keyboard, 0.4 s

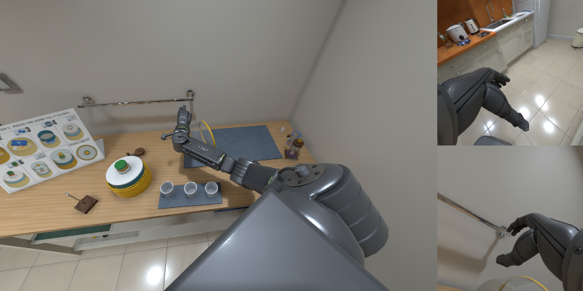R -183 463 607, -15 56 81, 12 -80 58, 52, tips 12 7 105, 20 72 105, 6 72 105, -8 34 55, -18 33 50. L -460 437 -91, -39 91 15, 24 -5 97, 81, tips 13 10 103, 18 -89 104, 3 -90 105, -11 -90 102, -24 -88 86. Base. Head -40 49. Camera 702, 0 75 66, 100 0 0

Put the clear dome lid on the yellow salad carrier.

R> a13 f14 s15 k3 e6 l14
